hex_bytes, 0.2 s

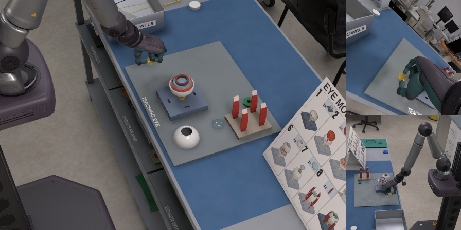R -77 1234 1325, 0 100 0, 92 0 40, 12, tips 17 27 107, 17 64 108, 6 44 67, -10 40 60, -21 40 54. Base. Camera 1295, 0 75 67, 100 1 0

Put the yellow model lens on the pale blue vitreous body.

6238786B2800800800FFF8008008008008008008008007ED8018057EC8098047EF800800800
